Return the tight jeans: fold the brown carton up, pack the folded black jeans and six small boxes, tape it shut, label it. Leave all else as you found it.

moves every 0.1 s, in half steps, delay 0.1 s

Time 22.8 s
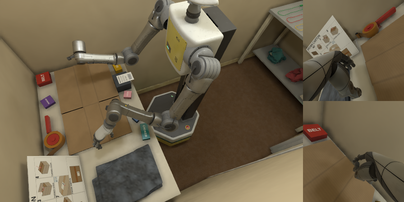C561 R376750467509599489440514579000t527585602i531619631m506543571r489541563e467730469 L435755326508599489580500560069t512490634i525404636m506406636r489406631e531741351

Lt514426482i503451477m499442484r496458490
Lt516423465i502464478m498448479r494452482
Lt511451470i501483486m498470482r495465481
Lt505480484i501492492m499488490
Li499499500m500498497
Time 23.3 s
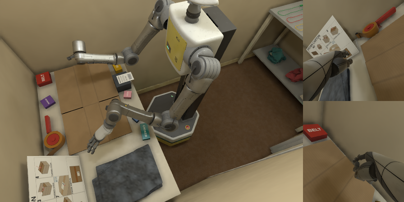C561 R376750467509599489440514579000t527585602i531619631m506543571r489541563e467730469 L435755326508599489580500560038t529400606i528351610m505341617r483352614e531741351

Lt499508502i493523519m499521513r500508507
Lt497522498i489559530m499573518r502551519
Lt494541488i492585523m501605484r505595496
Lt494545482i497573507m503585455r507592455
Lt497529481i501543497m502540454r506552446
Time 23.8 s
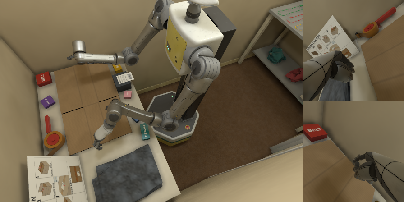C561 R376750467509599489440514579000t527585602i531619631m506543571r489541563e467730469 L435755326508599489580500560000t524432605i517416639m505433620r485428623e531741351

Lt499512487i501519496m501508478
Lt500502499i500506499
Lt500502499i501504499m500501497r500500494
R499508508 L496504498500498500500t500502499i500503499
R493524523501500502500 L486518496500496500500m500500496
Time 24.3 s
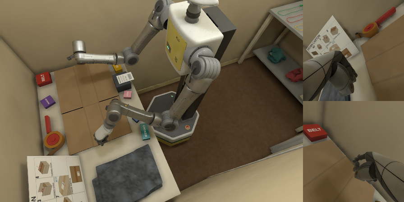C561 R376750467509599489440514579000t527585602i531619631m506543571r489541563e467730469 L435755326508599489580500560000t523451588i519448635m506453584r489457573e531741351

R489536534 L481528495500496500500
R488540536501500504500 L479532496498496501500
R488540536 L478532495498494501500
R491538536503500503500 L478532495500494500500
R491538536503500503500 L478530495500494500500e483490495
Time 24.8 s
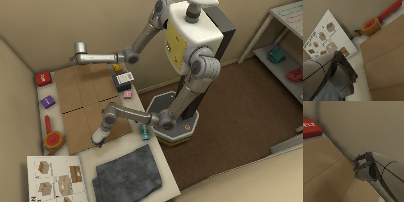C561 R372761476507599491440512579000t527585602i531619631m506543571r489541563e468732474 L429763325509599489577500564000t522453587i519450634m506453581r489457571e528740352

R488540536503502503500 L479530494500494503500e488486482
R491530528503502503500 L485524494500496503500e491488479
R497512513
R503500503
hold
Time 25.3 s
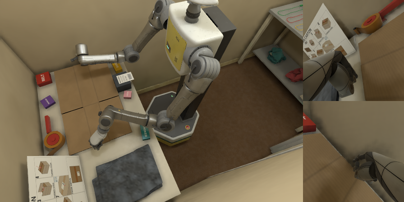C561 R370768482505600493440509580000t527585602i531619631m506543571r489541563e468733479 L425769324509599490574500567000t522453587i519450634m506453581r489457571e525738350

R503498500
hold
hold
R500498497
L503496500
hold
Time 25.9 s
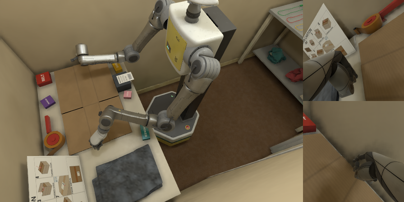C561 R370768482505600493440509580000t527585602i531619631m506543571r489541563e468733479 L425769324509599490574500567000t522453587i519450634m506453581r489457571e526738349

hold
hold
L501520502
L501540502
L503538500
R503496500 L503524500
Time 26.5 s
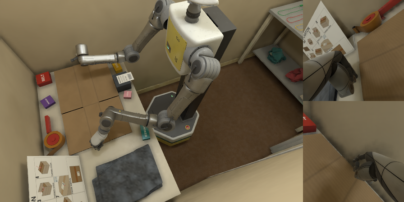C561 R370768482505600493440509580000t527585602i531619631m506543571r489541563e468733479 L425773324509599490574500567000t522453587i519450634m506453581r489457571e526739350

L501518502
L501518502i500498501
L503520503i500498501
hold
Li499496501
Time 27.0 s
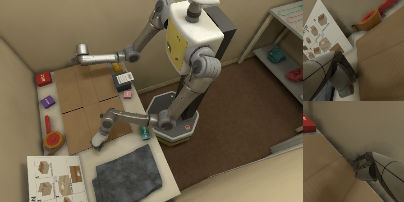C561 R370768482505600492440509580000t527585602i531619631m506543571r489541563e468733479 L425776323508599489574501567000t522453587i519452633m506453581r489457571e527739351

hold
R500502500 Li499496501
R500514500 L504510505i499492503
R502526499 L504502505i498491503
R502528496 L502498506i499494502
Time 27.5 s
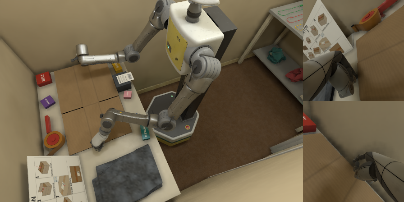C561 R370769482505600493440509580000t527585602i531619631m506543571r489541563e468733479 L425776323508599489574501567000t522453587i519452633m506453581r489457571e527739351

R503520495497498500500 L499494508i499493502
R506508492495498497500 L497494513
R507498489493500495500 L497496515i500497501
R505494493495500497500 Li500503499
R503496497
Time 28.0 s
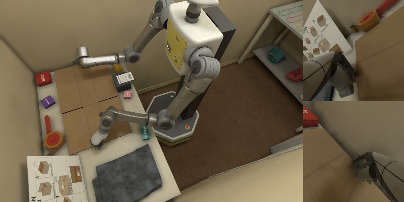C561 R371774480508599490440513579000t527585602i531620631m506543571r489541563e469734478 L424775326509599489574500567000t522453587i518443636m506453581r489457571e526739352

Li501504499
Li501504499
R502496499 Li501505499
R503484497i500497501 Li500503499
R503472497500500500500i500496501 Li501504499
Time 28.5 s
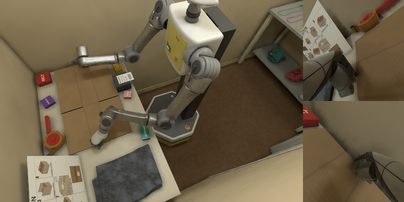C561 R371774480508599488440514579000t527585602i531622630m506543571r489541563e469733478 L424775326509599489574500567000t522453587i518444636m506453581r489457571e526739352

R503466497
R503466497i501495502
R503468497i500499500 L501498502501500502500i500505498
R503468497i500501500 Li500505498
R503472497
